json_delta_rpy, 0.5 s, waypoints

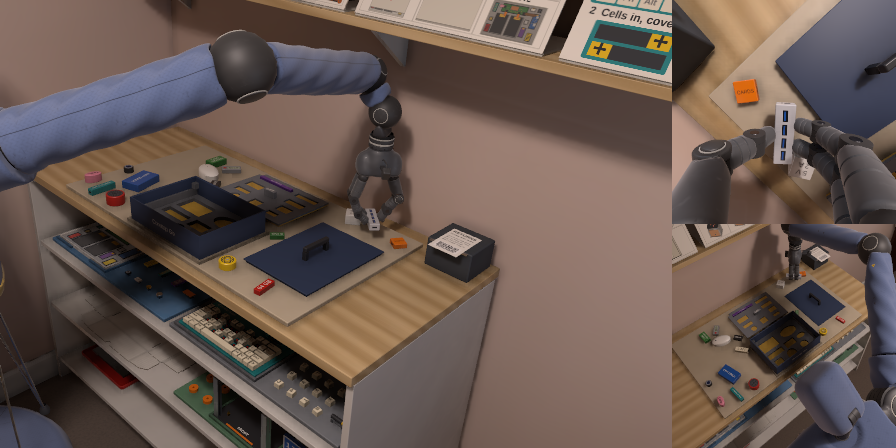R 969 -379 73, 0 1 -100, -85 52 1, 20, tips 0 -22 176, 15 21 178, -15 21 178. Base. Camera 12 -1432 782, 55 69 -47, 80 -59 7

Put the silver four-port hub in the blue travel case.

{"arm": {"position": {"x": -151.5, "y": 120.7, "z": 33.7}, "rotation": {"roll": -0.2, "pitch": 0.2, "yaw": 16.8}, "grip": 0.04, "thumb": {"thumb_x": 0.0, "thumb_y": 16.0, "thumb_z": -6.6}, "index": {"index_x": 0.0, "index_y": -12.1, "index_z": -4.0}, "middle": {"middle_x": 0.0, "middle_y": -12.9, "middle_z": -4.7}}}
